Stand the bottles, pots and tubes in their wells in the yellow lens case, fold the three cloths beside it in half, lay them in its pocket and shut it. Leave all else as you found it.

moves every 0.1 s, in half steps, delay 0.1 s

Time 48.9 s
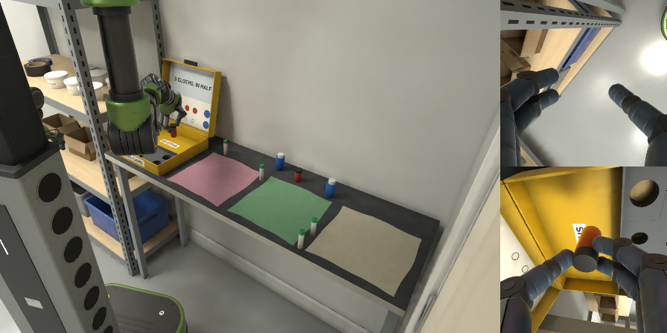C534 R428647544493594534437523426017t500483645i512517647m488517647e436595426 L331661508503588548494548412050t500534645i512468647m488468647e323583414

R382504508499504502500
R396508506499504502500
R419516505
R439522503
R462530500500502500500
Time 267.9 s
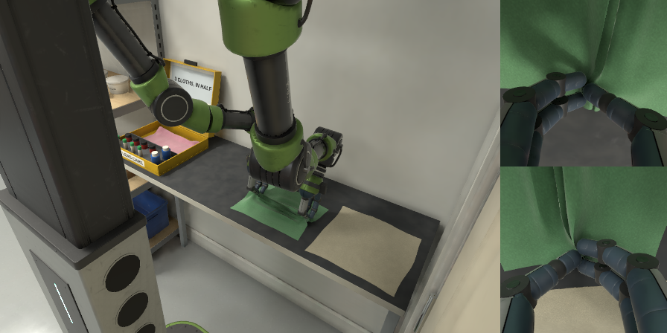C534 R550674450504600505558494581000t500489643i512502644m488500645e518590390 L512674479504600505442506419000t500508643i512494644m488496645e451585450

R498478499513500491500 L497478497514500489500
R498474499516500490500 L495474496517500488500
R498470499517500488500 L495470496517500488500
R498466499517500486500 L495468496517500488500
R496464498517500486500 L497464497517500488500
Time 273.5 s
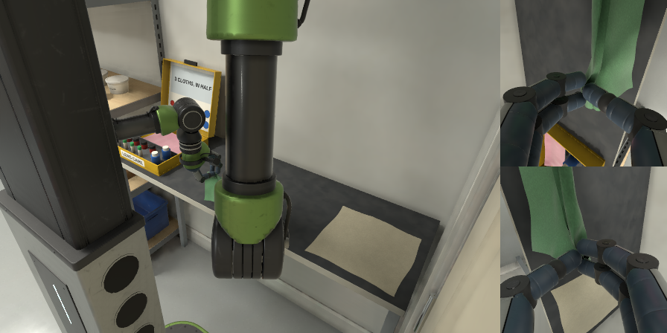C534 R515647439536579550546438564000t500489643i512502644m488500645e503591337 L475649467537579550454562436000t500508643i512494644m488496645e385590415

R474526490 L476530491
R480530491 L484532493
R487534494 L491534496
R493534497 L496534498499500502500
R498534499499500502500 L501534503497500503500
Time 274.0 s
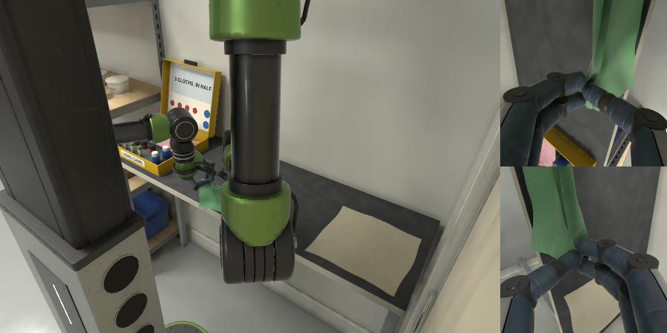C534 R510653437537578550546438563000t500489643i512502644m488500645e506591335 L471655465537578550454562437000t500508643i512494644m488496645e381588413

R501532503497500503500 L504532506
R504532506 L508530510497500503500
R507530510496500505500 L509528513497500503500
R509528513496500505500 L512528517494500504500
R511528514496500505500 L514526517494500504500
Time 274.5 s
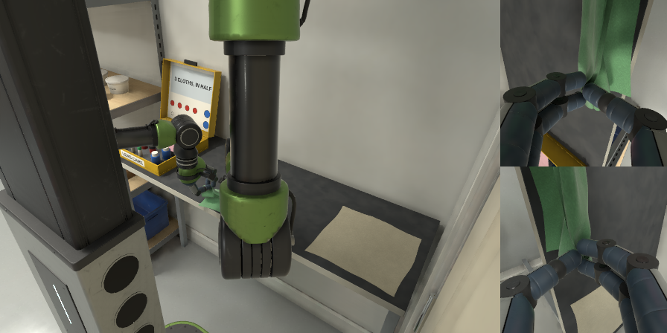C534 R511660438535580549547440565000t500489643i512502644m488500645e505592337 L472661467535580548453560435000t500508643i512494644m488496645e385589414

R512526517494500504500 L513526519494500504500
R512526517494500504500 L514524517494500504500
R512524517494500504500 L513524519494500504500
R512524517494500504500 L513522519494500504500
R512524517494500504500 L512522517496500505500
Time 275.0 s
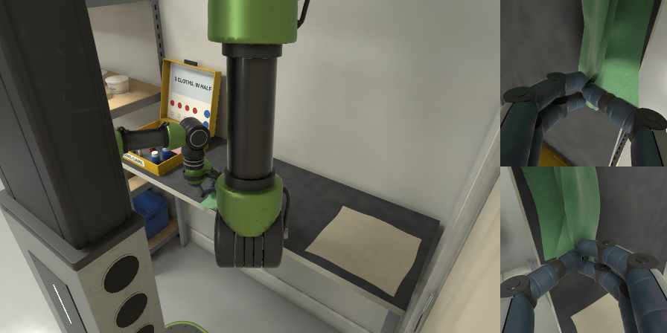C534 R513666442533583545549444567000t500489643i512502644m488500645e503593343 L475667471533583545451556433000t500508643i512494644m488496645e392592415

R512522517494500504500 L512520517496500505500
R513520515496500505500 L512518517496500505500
R511516514496500505500 L512516517496500505500
R511514514497500503500 L511514514496500505500
R509514513495500502500 L509512513497500503500
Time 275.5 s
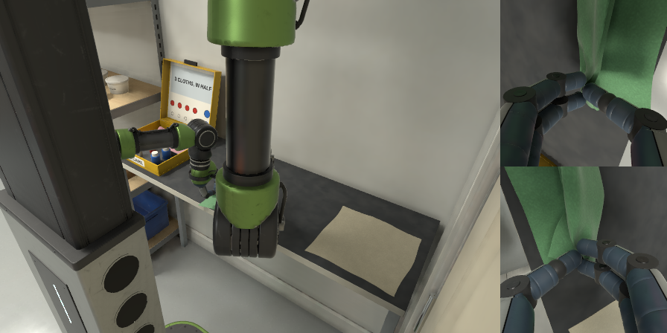C534 R516670445530585542550448569000t500489643i512502644m488500645e502594349 L478671474530586542449552431000t500508643i512494644m488496645e398593418

R509512513495500502500 L509510513495500502500
R508512512495500502500t500510496 L509510513495500502500
R508510510497500503500 L509508513497500503500
R508508510497500503500 L508510510497500503500
R507508508 L507506510
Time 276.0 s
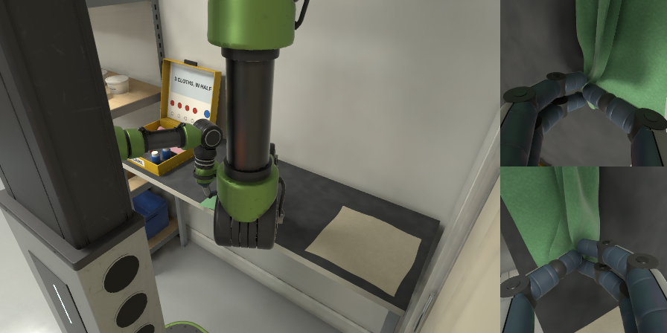C534 R517673448529587539551451571000t500490643i512502644m488500645e502595354 L480673477529587539449549429000t500508643i512494644m488496645e403594421

R504506506497500503500 L506506507497500501500
R503504503 L503504503
R501502503 L501502503499500502500
hold
L500500500
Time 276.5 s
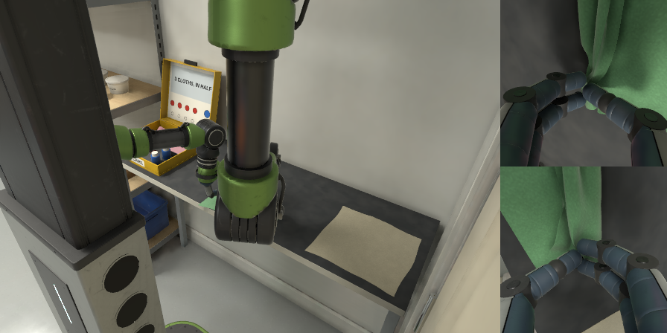C534 R518674449528588538552453571000t500490643i512502644m488500645e502595357 L481674479528588538448547429000t500508643i512494644m488496645e406595422

hold
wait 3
R501496498 L499496497
R499494497 L499494497
R499490497503500499500 L497490497501500498500
R496486494 L496486494
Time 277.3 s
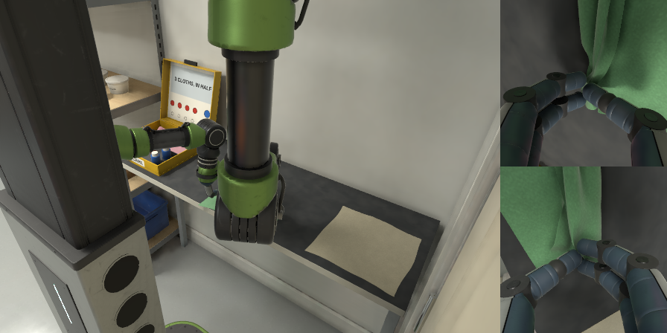C534 R518674449528588538552453571000t500490643i512502644m488500645e502595358 L481674479527588538448547429000t500508643i512494644m488496645e406595423

R496480494503500497500 L493480490503500497500
R494474493503500497500 L492474490
R494470493504500495500 L490472489506500496500
R493466490506500496500 L491468487
R493464490506500496500 L489466486506500496500
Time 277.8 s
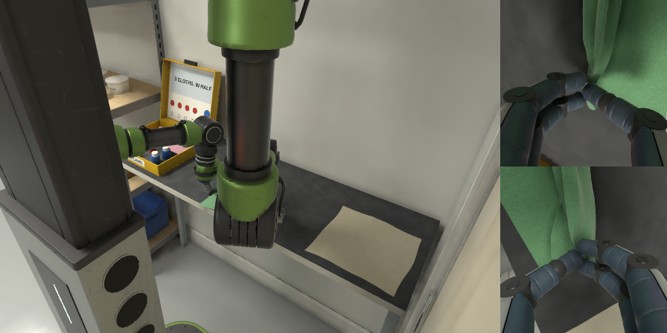C534 R518670448529587540551451570000t500490643i512502644m488500645e502595355 L480670477529587540449549430000t500508643i512494644m488496645e403594421

R492464490506500496500 L488466483506500496500
R491464487506500496500 L488464483506500496500
R490464484507500494500 L487464481506500496500
R489464482507500494500 L485464480507500494500
R485464480507500494500 L483466479507500494500
